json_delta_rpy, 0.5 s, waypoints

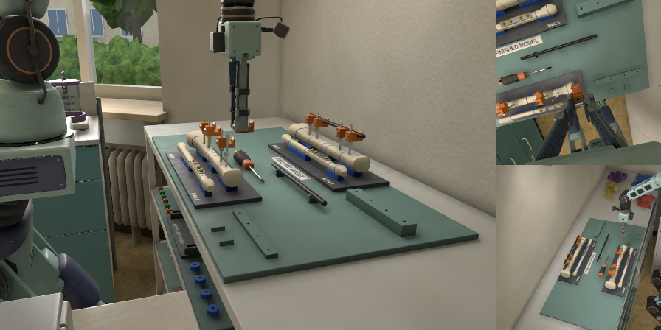R 409 -23 185, 0 0 -100, -5 -100 0, 17. Base. Camera 131 -843 357, 32 90 -29, 94 -34 0

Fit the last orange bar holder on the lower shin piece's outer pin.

{"arm": {"position": {"x": -3.0, "y": 34.6, "z": -7.9}, "rotation": {"roll": 0.5, "pitch": -0.2, "yaw": 0.5}, "grip": 0.07}, "base": {"forward": 0.4, "left": -0.5, "turn_left": 0.0}}
